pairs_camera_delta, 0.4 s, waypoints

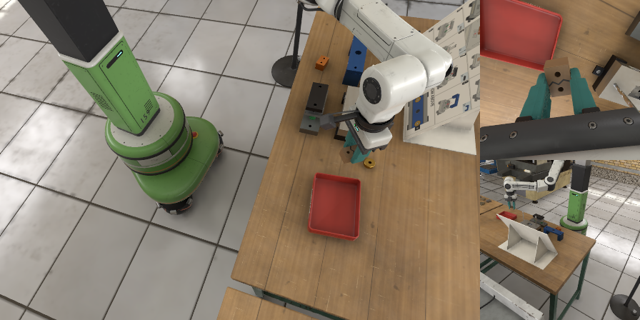R 269 -21 667, 9 48 88, -24 -84 48, 30. Base. Camera 1561, -8 -48 -87

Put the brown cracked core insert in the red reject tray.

position x=-26 y=+96 z=+12 rotation rx=+2.2 ry=+15.3 rz=+27.2 grip=-30 | base forward=+0 left=+0 turn_left=+0.0
